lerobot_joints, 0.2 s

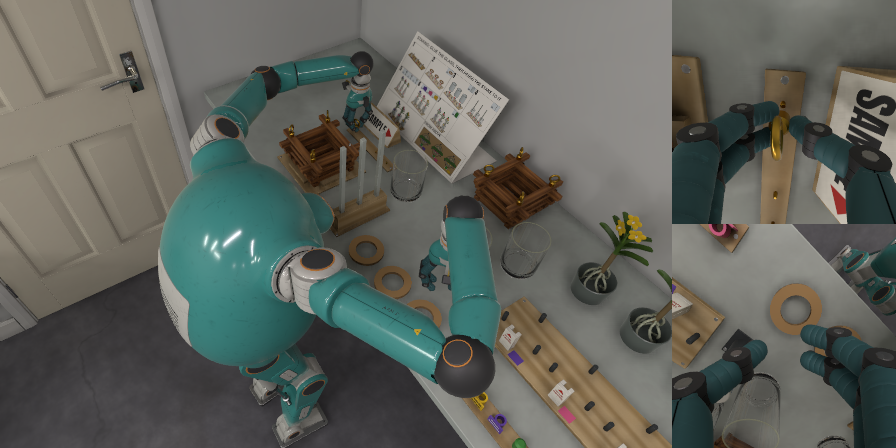R joints 95 102 -68 134 112 -89 -80, 305 -313 206, -1 -1 -100, -70 71 0, 25, tips 0 -22 146, 12 21 147, -12 20 146. L joints 68 61 -50 67 -101 92 20, 557 390 43, -1 0 -100, 100 3 -1, 7, tips 0 12 145, 12 -12 146, -12 -12 146. Torso joints 475. Base. Camera -232 -705 1178, 34 53 -78, 85 -53 1
{"right_j1.pos": 95.1, "right_j2.pos": 102.1, "right_j3.pos": -68.2, "right_j4.pos": 133.9, "right_j5.pos": 111.7, "right_j6.pos": -89.4, "right_j7.pos": -80.3, "right_grip.pos": 20, "right_thumb_x.pos": 0.0, "right_thumb_y.pos": -21.9, "right_thumb_z.pos": 145.7, "right_index_x.pos": 11.5, "right_index_y.pos": 21.0, "right_index_z.pos": 146.7, "right_middle_x.pos": -11.5, "right_middle_y.pos": 20.4, "right_middle_z.pos": 146.2, "left_j1.pos": 68.4, "left_j2.pos": 60.5, "left_j3.pos": -49.7, "left_j4.pos": 67.4, "left_j5.pos": -101.4, "left_j6.pos": 91.7, "left_j7.pos": 20.2, "left_grip.pos": 5, "left_thumb_x.pos": 0.0, "left_thumb_y.pos": 11.8, "left_thumb_z.pos": 145.2, "left_index_x.pos": 11.5, "left_index_y.pos": -11.9, "left_index_z.pos": 146.5, "left_middle_x.pos": -11.5, "left_middle_y.pos": -12.1, "left_middle_z.pos": 146.4, "t1.pos": 474.8, "forward.pos": 0.0, "left.pos": 0.0, "turn_left.pos": 0.0}

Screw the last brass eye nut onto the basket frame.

{"right_j1.pos": 95.0, "right_j2.pos": 102.1, "right_j3.pos": -68.2, "right_j4.pos": 133.9, "right_j5.pos": 111.7, "right_j6.pos": -89.4, "right_j7.pos": -80.3, "right_grip.pos": 20, "right_thumb_x.pos": 0.0, "right_thumb_y.pos": -21.3, "right_thumb_z.pos": 145.7, "right_index_x.pos": 11.5, "right_index_y.pos": 20.5, "right_index_z.pos": 146.6, "right_middle_x.pos": -11.5, "right_middle_y.pos": 20.5, "right_middle_z.pos": 146.2, "left_j1.pos": 69.8, "left_j2.pos": 59.5, "left_j3.pos": -49.3, "left_j4.pos": 68.9, "left_j5.pos": -101.6, "left_j6.pos": 93.4, "left_j7.pos": 30.8, "left_grip.pos": 0, "left_thumb_x.pos": 0.0, "left_thumb_y.pos": 4.7, "left_thumb_z.pos": 142.3, "left_index_x.pos": 11.5, "left_index_y.pos": -8.0, "left_index_z.pos": 145.1, "left_middle_x.pos": -11.5, "left_middle_y.pos": -7.8, "left_middle_z.pos": 144.9, "t1.pos": 474.8, "forward.pos": 0.1, "left.pos": 0.0, "turn_left.pos": 0.0}
